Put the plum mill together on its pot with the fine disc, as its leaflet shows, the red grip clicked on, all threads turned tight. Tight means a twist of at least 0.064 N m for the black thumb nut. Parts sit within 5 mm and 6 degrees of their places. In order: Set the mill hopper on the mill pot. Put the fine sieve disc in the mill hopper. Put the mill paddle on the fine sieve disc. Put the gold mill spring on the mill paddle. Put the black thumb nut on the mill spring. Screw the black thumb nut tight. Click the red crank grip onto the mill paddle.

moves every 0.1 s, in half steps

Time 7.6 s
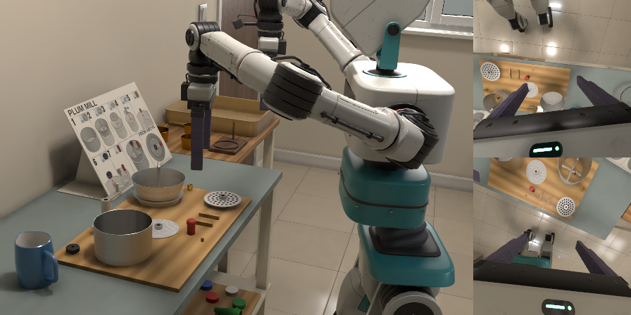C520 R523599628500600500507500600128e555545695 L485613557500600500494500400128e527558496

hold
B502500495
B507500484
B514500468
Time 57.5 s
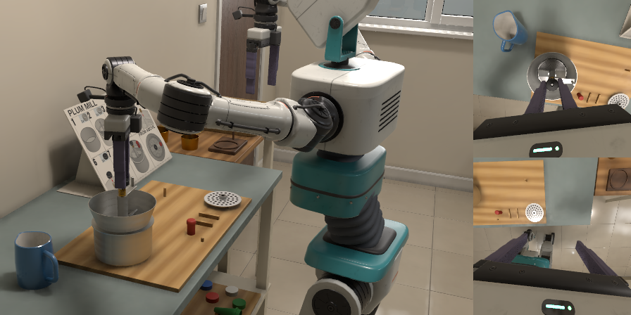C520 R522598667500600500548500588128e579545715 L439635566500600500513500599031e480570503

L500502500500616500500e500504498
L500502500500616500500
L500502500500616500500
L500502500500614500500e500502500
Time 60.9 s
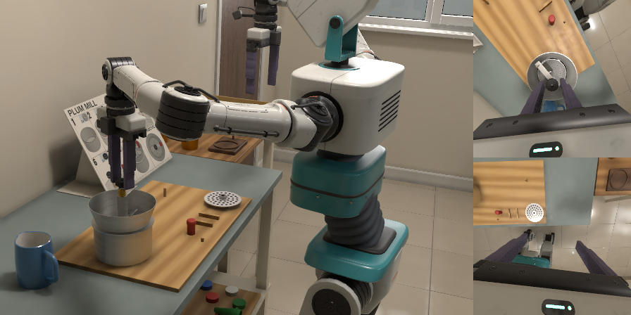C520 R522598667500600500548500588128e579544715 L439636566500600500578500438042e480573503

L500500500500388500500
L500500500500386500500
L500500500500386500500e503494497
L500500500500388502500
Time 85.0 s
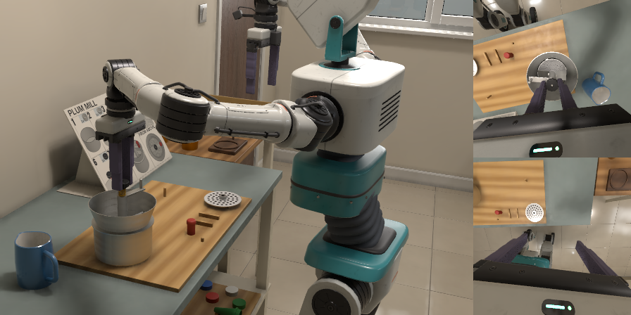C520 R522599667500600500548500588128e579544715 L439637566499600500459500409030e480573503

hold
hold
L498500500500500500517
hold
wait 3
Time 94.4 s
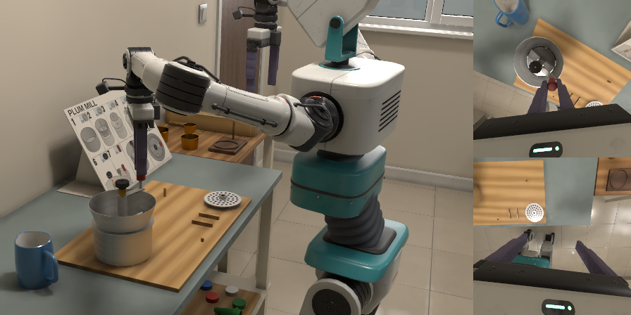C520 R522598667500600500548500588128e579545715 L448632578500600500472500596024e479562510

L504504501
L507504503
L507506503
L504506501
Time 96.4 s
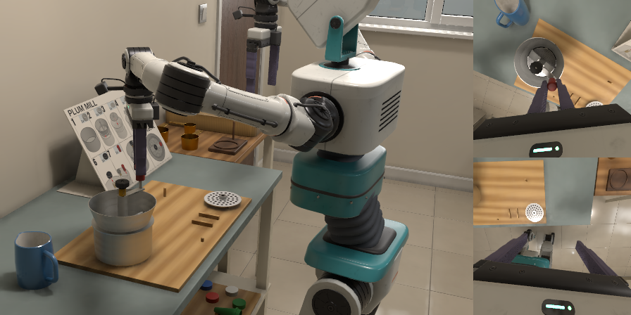C520 R522598667500600500548500588128e579545715 L448632578500600500472500596024e479563509

L501504504
L501504506
L504504507
L504504507
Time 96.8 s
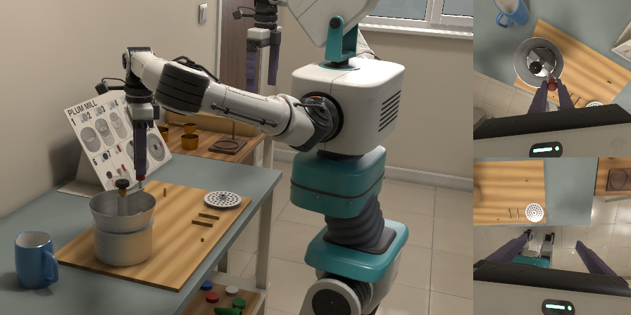C520 R522598667500600500548500588128e579545715 L448632579500600500472500596024e478562510

L505506505
hold
L504504501
L504504501
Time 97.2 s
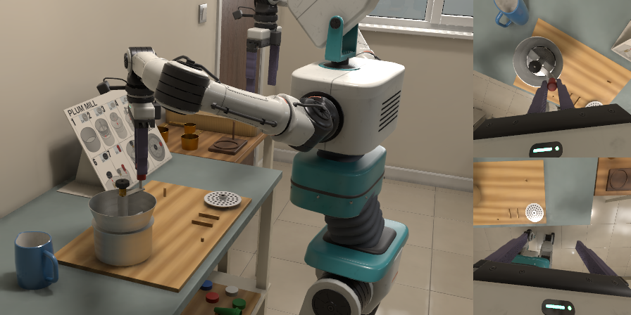C520 R522598667500600500548500588128e579545715 L448632579500600500472500596024e478562510

L505504503
L504504501
L504504501
L504504499
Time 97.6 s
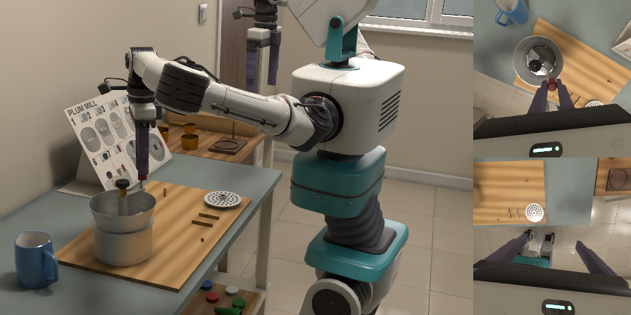C520 R522598667500600500548500588128e579545715 L449632579500600500472500596024e479562510

L503504497
hold
L501504496
L501504496
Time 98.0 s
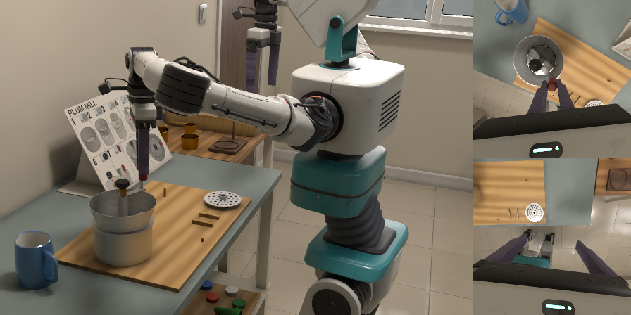C520 R522598667500600500548500588128e579545715 L449632579500600500472500596024e479563509

L501504494
hold
L496504493
hold
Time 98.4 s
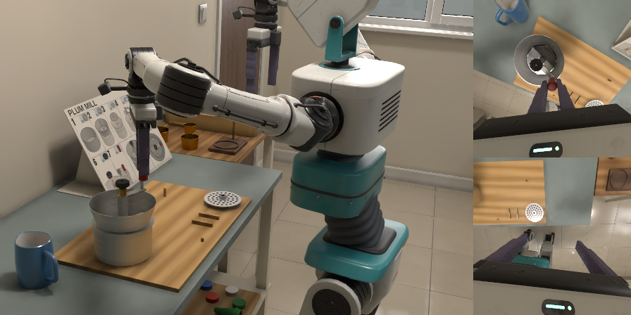C520 R522598667500600500548500588128e579545715 L450632578500600501472499596024e479563508

hold
L495506497
hold
L497504495
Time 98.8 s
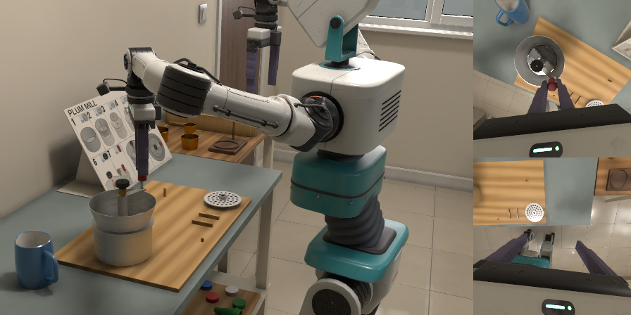C520 R522598667500600500548500588128e579545715 L449632578500600501472499596024e479563508

L495504495
L493504497
hold
L496506499
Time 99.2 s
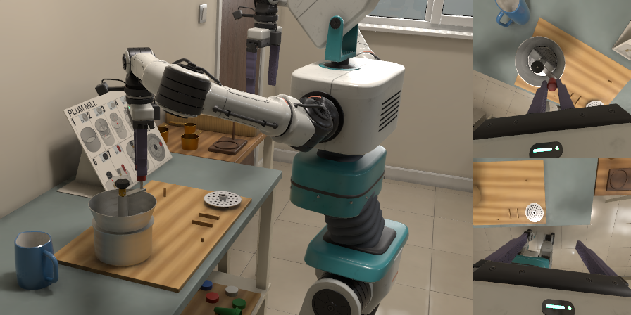C520 R522598667500600500548500588128e579545715 L448632577501600501472500596024e479563508

L496504501
hold
L494504501
hold
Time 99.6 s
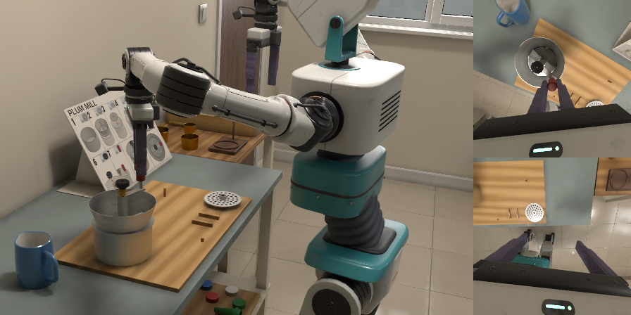C520 R522598667500600500548500588128e579545715 L448632577500600500472500596024e479563509

L496506501
hold
L498504502
L497504503
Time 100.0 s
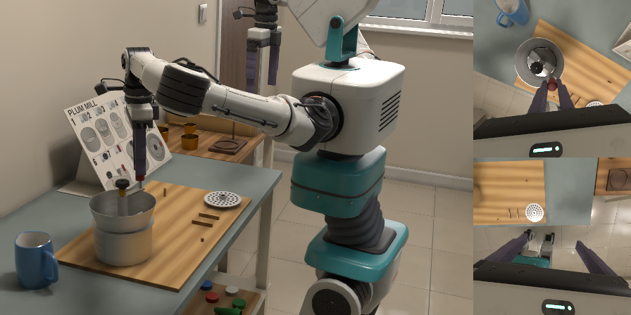C520 R522598667500600500548500588128e579545715 L448632578500600500472500596024e479563509

L499504504
L501506504
L501504506
L502504508
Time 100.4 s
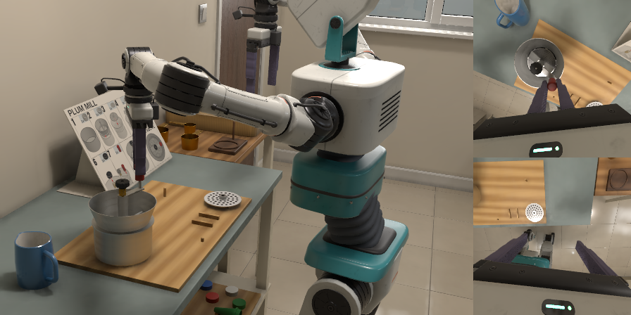C520 R522598667500600500548500588128e579545715 L448632578500600500472500596024e478563510

L504504507
hold
L503504503
L503504503
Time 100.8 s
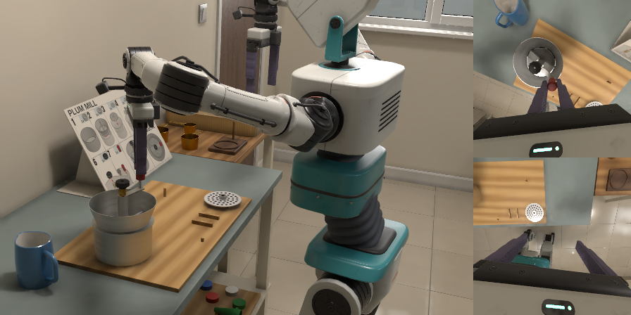C520 R522598667500600500548500588128e579545715 L448632579500600500472500596024e478563510

L505504503
hold
L505504503
hold
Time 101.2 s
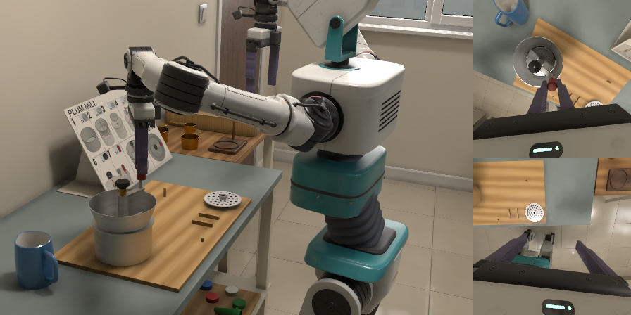C520 R522598667500600500548500588128e579545715 L449632579500600500472500596024e478563510

L504506501
L504504501
hold
L504504501
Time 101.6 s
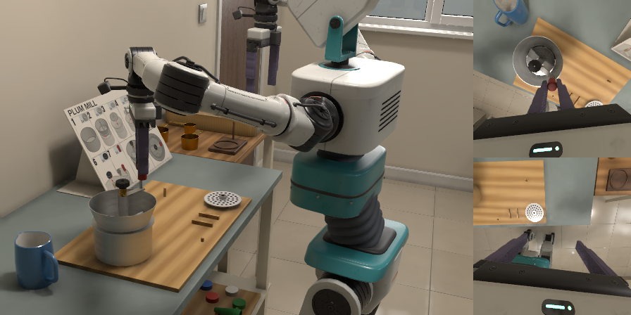C520 R522598667500600500548500588128e579545715 L449632579500600500472500596024e478563510

L504504499
hold
L502504498
L503504495
